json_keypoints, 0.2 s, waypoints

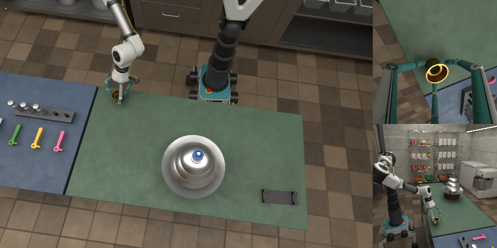R 369 -585 25, 23 -26 -94, 62 -70 35, 60, tips 0 -35 200, 32 18 199, -32 18 199. Base. Camera 913 -261 1105, -35 3 -93, -3 100 5
{"arm": {"points": [340.9, -553.7, 137.0, 344.0, -556.8, 10.7, 393.8, -612.6, 38.5], "thumb": [0.0, -35.3, 199.6], "index": [31.9, 18.4, 199.1], "middle": [-31.8, 18.4, 199.1]}, "base": [0.0, 0.0, 0.000]}

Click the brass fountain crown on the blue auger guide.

{"arm": {"points": [340.3, -553.6, 136.5, 346.0, -559.4, 11.5, 390.9, -609.7, 36.6], "thumb": [0.0, -30.3, 199.6], "index": [28.3, 16.7, 199.1], "middle": [-27.7, 16.4, 199.1]}}
